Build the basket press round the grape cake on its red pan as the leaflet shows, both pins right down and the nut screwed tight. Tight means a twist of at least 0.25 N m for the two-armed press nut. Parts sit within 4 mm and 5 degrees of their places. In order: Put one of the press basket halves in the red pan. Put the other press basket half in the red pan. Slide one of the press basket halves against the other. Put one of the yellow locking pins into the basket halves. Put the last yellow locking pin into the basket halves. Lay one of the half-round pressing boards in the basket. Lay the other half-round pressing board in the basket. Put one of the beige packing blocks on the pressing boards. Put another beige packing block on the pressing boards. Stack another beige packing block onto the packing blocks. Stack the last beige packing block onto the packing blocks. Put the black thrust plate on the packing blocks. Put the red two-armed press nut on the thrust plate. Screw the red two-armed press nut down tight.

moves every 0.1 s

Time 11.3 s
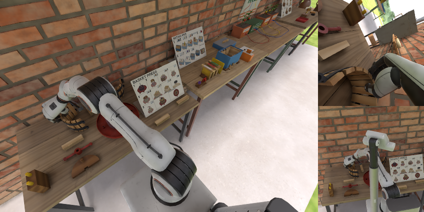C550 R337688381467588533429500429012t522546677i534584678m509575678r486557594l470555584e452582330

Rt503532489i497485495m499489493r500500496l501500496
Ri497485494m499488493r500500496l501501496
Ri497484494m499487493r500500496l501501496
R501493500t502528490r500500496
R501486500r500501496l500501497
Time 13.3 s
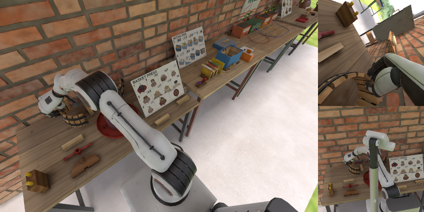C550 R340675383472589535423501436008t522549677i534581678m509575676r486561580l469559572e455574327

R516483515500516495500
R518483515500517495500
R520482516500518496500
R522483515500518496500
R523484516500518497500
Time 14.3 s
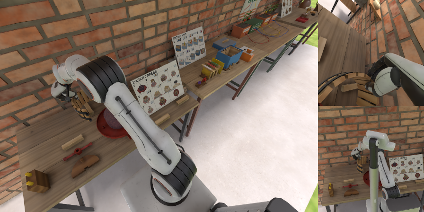C550 R364662401507592538400509498008t522549677i533581678m509575676r486561580l469559572e466558321

R531492514499519497500
R531492514499519498500
R531494513499518498500
R531495513499518497500t500530488m499491496
R531496511498518497500
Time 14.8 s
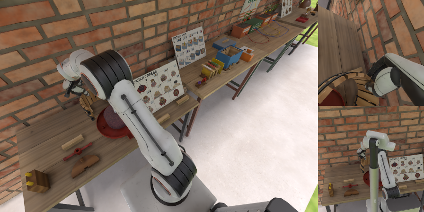C550 R381660408521593529406511532008t522549677i533581678m509575676r486561580l469559572e471553320

R531496511498519497500
R531497510499519497500
R530498509499518497500
R530498508499519498500
R529498507500518498500
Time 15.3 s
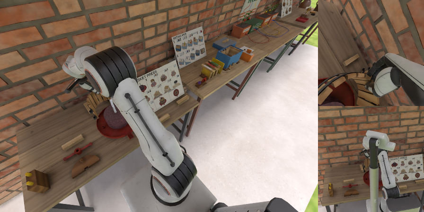C550 R397659413531593517423515562007t522549677i533581678m508575677r486561580l469559572e474551320

R529499507500518497500
R529499506500518498500
R526499505500517498500
R523499504500515498500
R517500503500511498500t500530488m500492497
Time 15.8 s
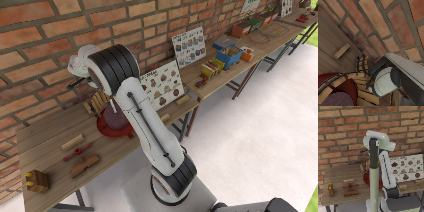C550 R411659416536593506447515583007t522549677i533581678m508575677r486561580l469559572e476550320

R512500501500507498500
R507499500
hold
hold
R501498499499500500500
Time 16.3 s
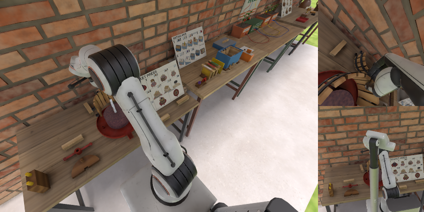C550 R414659417538592504453516587008t522550677i533581678m509575677r486561580l469559572e476550320

hold
hold
hold
hold
R501499499
R500499498
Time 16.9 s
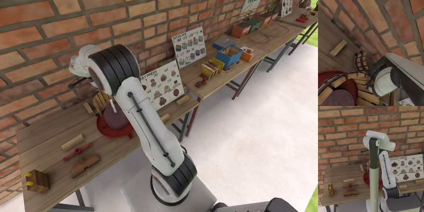C550 R414660416538593504453516587008t522550677i533581678m509575677r486561580l469559572e476550320

hold
hold
hold
R501502495499497500500
R501506490499494500500
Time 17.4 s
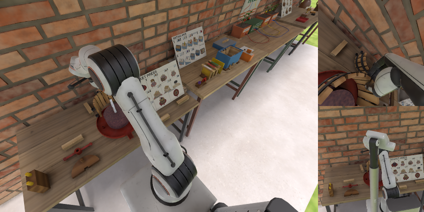C550 R414660415538592504451516586008t522550677i533581678m509575677r486561580l469559572e476550320

R501510486499491501500
R500512485499489501500
R500514483499488500500t499530488i499488495m499492497
R500514483499488500500
R500513484498489501500
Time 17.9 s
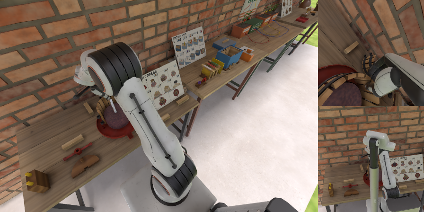C550 R414668408537592511435517574007t521550677i534581677m509576677r486561580l469559572e478547317

R501512486498490501500
R502511489499494501500
R503510493499497501500
R502508496
R502506498
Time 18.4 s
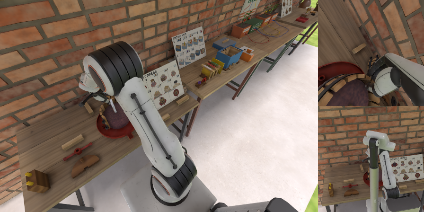C550 R414675403534593514427517566007t521550676i534580677m509576678r486561580l469559572e478547317

hold
hold
hold
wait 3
R501499501499502500500
R501499502499504500500
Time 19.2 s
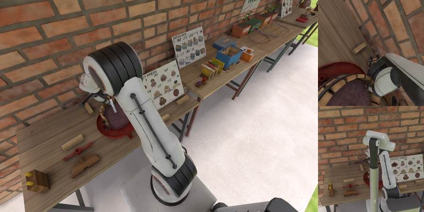C550 R414676404534593514428517567007t521550676i534580677m509577678r486561580l469559572e478547317

R502499502500504500500
R502499501500503499500
hold
hold
hold
R501500500t500515495i499495498m499495498
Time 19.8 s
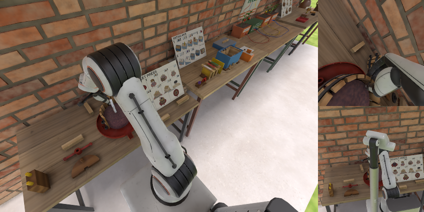C550 R414676404536593512431517571007t521550676i534580677m509577678r486561580l469559572e477548318

R501500500500500500500t499500500i500499500m500499500
Rt500499500i500501500m500501500
Rt500499500i500502500m500502500
Rt500499499i500503500m500503500
Rt500499499i500503500m500503500
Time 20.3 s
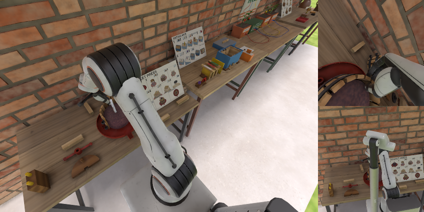C550 R414676404536593512431517571013t521547677i534582677m509579678r486561580l469559572e477548318

Rt500496499i500505500m500509500r500497504l500500503
Rt500497500i500504501r500496505l500499505
Rt500498500r500497509l501496506
Rt500501501i499501501r500499506l501497507
R501496499t500498500i499504500m500504500l500500504
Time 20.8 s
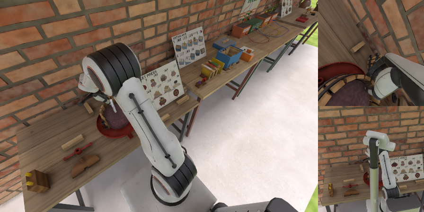C550 R414676404536593512431517571023t521543676i534587678m509588678r486557588l469556579e477548318

R500489499m500504500r500500503l500501504
R499482498r500500503l501500503
R498477498r500500503l501500502
R498477499r500500503l501499501
R498481499l500499501
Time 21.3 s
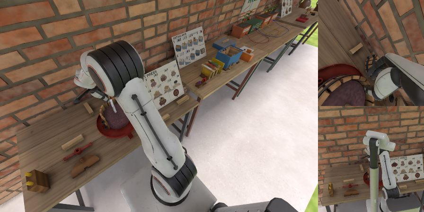C550 R413668404536593512431517571029t521541676i533591678m509591678r486557592l470556584e480545315

R499489499
hold
hold
hold
R499497505501502499500t501494500i500506500m500506500
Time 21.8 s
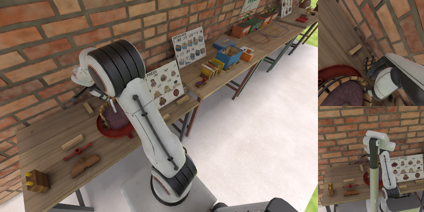C550 R412664404536593512431517571029t521541676i533591678m509591678r486557593l469555584e480545314

R497495512503503497500t501491500i500509500m500509500
R494494519504505495500
R492496523506507493500
R489500528508509491500
R488504530509510491500
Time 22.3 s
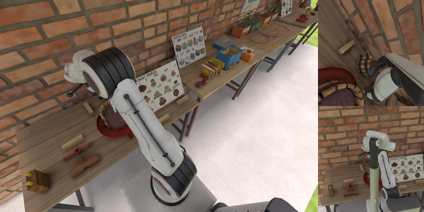C550 R409662415547587514442518579047t522533676i533600678m509600678r486557593l469555584e471553320

R489509532510510491500
R490512532511510492500
R490514531511510493500
R490515530512510494500
R493515525511508495500
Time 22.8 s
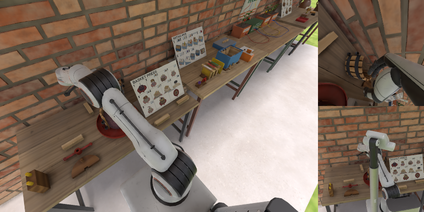C550 R404669432561577517462510592047t522533676i533600678m509600678r486557593l469555584e456576330

R495513520510506497500
R497509514508505498500
R499507508506503498500
R500503504
hold
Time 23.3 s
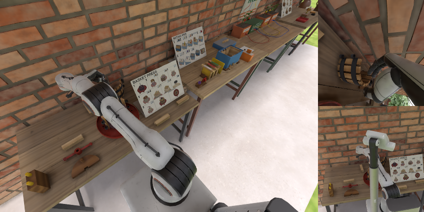C550 R402674439566573520470500595047t522533676i533600678m509600678r486557593l469555584e450591333

hold
hold
hold
R504507499t500504501i500496500m500496500
R506515498500499500500t500506499i500497499m500497499r500500499l501500499
R508519498500498500500t500501500i500498500m500498500r500500501l501500500
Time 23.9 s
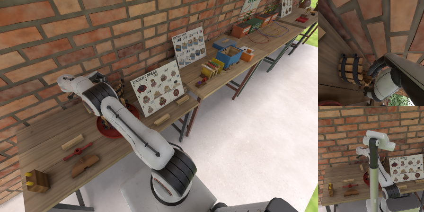C550 R403677439566572521469500595041t522535677i533598678m509598678r486557593l469555584e450591333

R508518498t500504500i500496500m500495500
R507516499t500502501i500497501m500496501r500500501
R505514500i500496500m500495500
R504512501t499504500i500495500m500495500
R504511501t499505500i500494500m500495500
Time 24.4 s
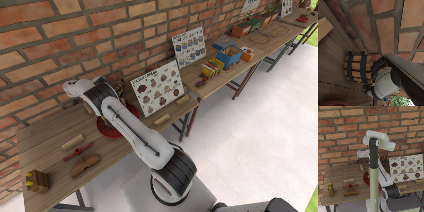C550 R406686439566572522468500595032t522539677i533593678m509592678r486557594l470555584e450592334

R504506500m500495500
Rt500504500i500495500m500495500
R501498500t500504500i500494500m500495500
Rt500505500i500494500m500495500
Rt500505500i500494500m500495500
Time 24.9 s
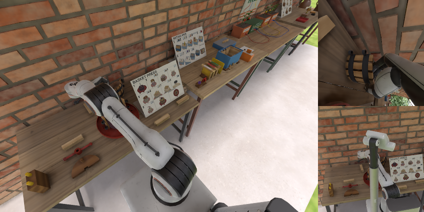C550 R406688439565572522468500595016t521546677i534584678m509584678r486557594l470555584e450593334

Rt500505500i500494500m500495500
Rt500505500i500499500m500500499
Rt500501499i500498499m500498499
Rt501512496i499493497m500494497r500500498l500501498
Rt502522492i498487495m499488495r500500496l501500496
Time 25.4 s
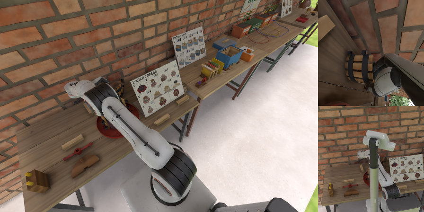C550 R407688439565572522468500595009t521551676i534580678m509581678r486557593l470556583e450593334

Rt503529489i497484494m499485493r500500496l501501496
Rr500500496l501501496
Rm499487494r500500496l501501496
R501497499r500500496
R501491499r499501496l500501497
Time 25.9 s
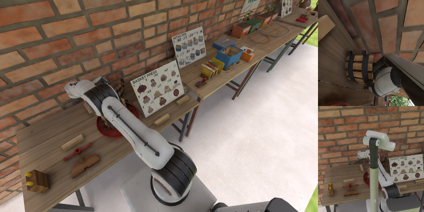C550 R407687439565572522468500595007t521552676i534579678m508580677r487557586l471557577e451592334

R501483499r499501496l500501497
R501476500
R501474500m500486493r500501496l500501497
R501476500
R501482499t505526490m499484492l500501498
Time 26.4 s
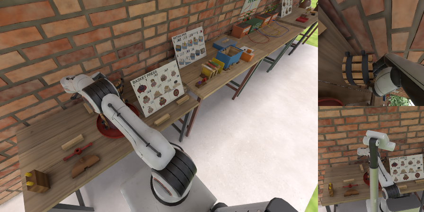C550 R407676439565573522468500595007t520553676i534579678m510582679r486558581l469559573e452586333

R501490499r499502498
hold
hold
Rm499483491r500502499
hold
R501498500501499500500
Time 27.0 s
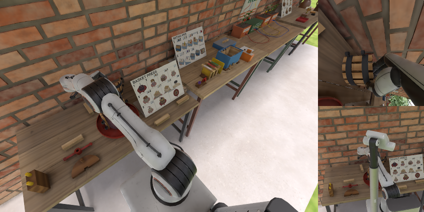C550 R407675439565573522468500595007t520553676i534579678m510582679r486561580l469559573e452585333

hold
R501497500501500500500
hold
hold
Rt506526490
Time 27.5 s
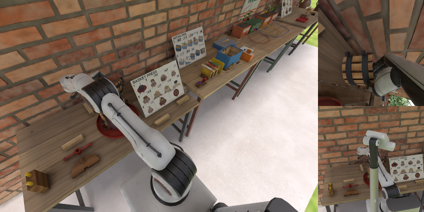C550 R407675439565572522468500595007t521553676i534579678m510582679r486561579l469559572e453585333

R501494497
R503486493501501500500
R505476487
R507467481501501500500
R508460477502501500500
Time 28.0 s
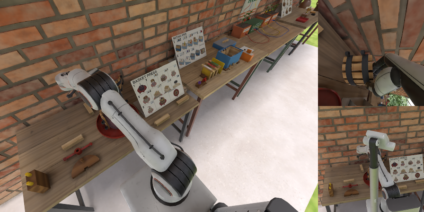C550 R409664433565572523469498595007t521553676i534579678m510582679r486561579l469559572e455576329

R510456473502502499500
R512454471
R512453470501501499500t506526490m498482490
R513454470502501499500
R514456469502502499500
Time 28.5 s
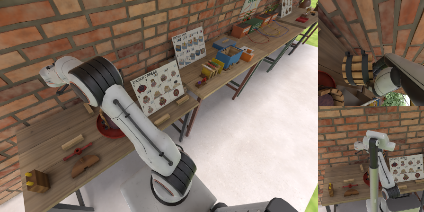C550 R415640417565571525470494595007t521553676i534579678m511582678r486561579l469559572e464556316

R514457468502501499500
R515457467502501499500
R516459466502501500500
R517461464502501500500
R519467460502501499500
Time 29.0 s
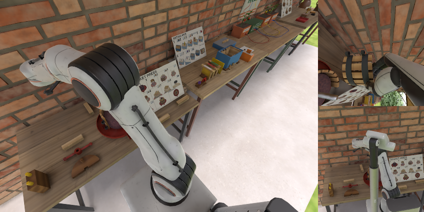C550 R423619399564571529469490595007t522553676i534579678m511582678r486561579l469559572e478541302

R521474456502501499500
R521488453502501499500
R521502452
R520516454501501498500
R519526457t507526490
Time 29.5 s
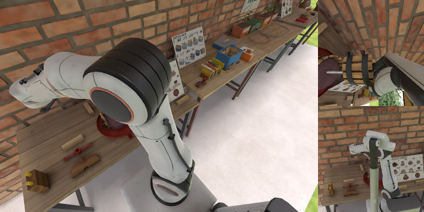C550 R433619375565570532469486594007t522553676i534579678m511581678r486561579l469559572e493533290

R517533461
R516537465500502499500
R514541469
R512545472500501498500
R510548478501501498500
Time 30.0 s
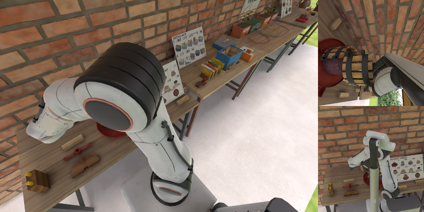C550 R440642358566568532470485594007t522552676i534579678m511581678r486561579l469559572e491534287

R508550485
R505549492501500500500
R501544498502499501500
R501536500t502528490i497486495m498487494
R500529503500498499500t497532488m499494497
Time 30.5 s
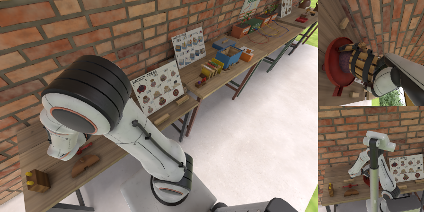C550 R441662355563570535470480593006t529547677i533577677m509572673r486561579l469559572e476539289

R500522506
hold
hold
hold
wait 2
R499506506496500491500
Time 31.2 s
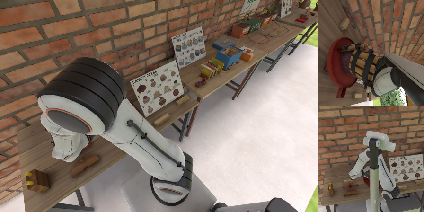C550 R441666355561571536471478593006t530547677i533577677m509571673r486561579l469559572e474540290

R498508508493499489500
R497511511490499487500
R496515513487499484500
R495519516484499480500
R494522518482498476500
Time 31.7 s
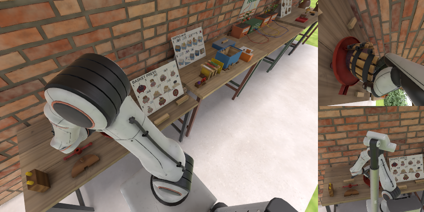C550 R439670358566571525468496595006t528548677i533577678m509574674r486561579l469559572e472541293

R497515514484500479500t497530489i497487494m498490495
R499507509485499485500t500528489m498486493
R499507507487499489500
R499507507490500492500
R498506507493500494500t499531489i498488496m500491496
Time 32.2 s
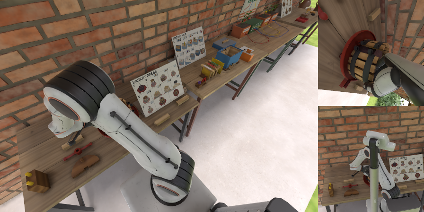C550 R440675362583556509471528592006t527546677i533576676m508572673r486561579l469559572e464550301

R497506507495499496500
R496505506
R495504507t501535488i498492497m499495497
R494504508t498536487i498492496m499498499
R494504508
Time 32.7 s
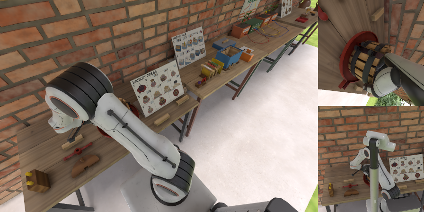C550 R437676365584554507471532590006t526544678i531572676m508569672r486561579l469559572e461552304

R495505508
R497505507
hold
R498505505
hold
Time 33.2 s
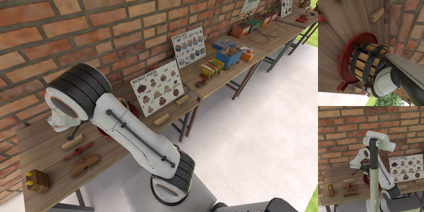C550 R436676367584554507472532590006t526543678i531571675m508568672r486561579l469559572e460553305

R499505505
hold
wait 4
R498505505499500499500
R497505506
R497505506500500499500
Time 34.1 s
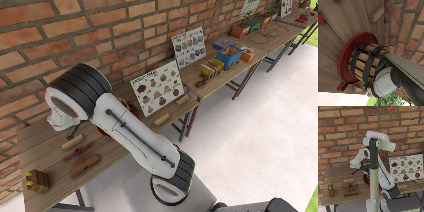C550 R435676367584554506473533590006t526543678i531571675m508568672r486561579l469559572e460554306

R497504506500500499500
R497504507500501499500
R496504507
R496504507
R495504508500501500500
